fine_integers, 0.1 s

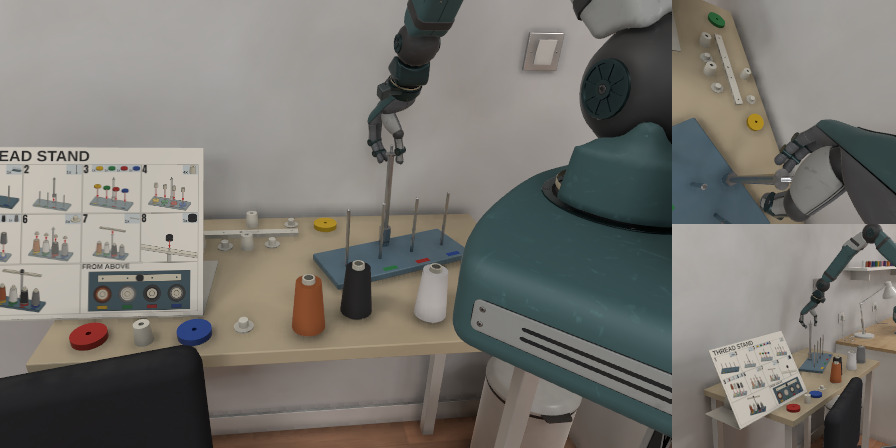R 505 -324 1004, -25 -7 -96, 92 -33 -22, 37, tips 15 21 125, 24 73 125, 7 73 126. Base. Camera 22 497 1309, 54 -72 -44, -79 -61 3
50491,-32401,100430,-24626,-17614,3831,3702,1537,2095,12466,2371,7267,12518,669,7326,12561,0,0,0

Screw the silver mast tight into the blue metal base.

50594,-32252,100475,-18763,-21715,6891,3531,1542,2298,12468,2373,7115,12519,668,7124,12563,6,0,2
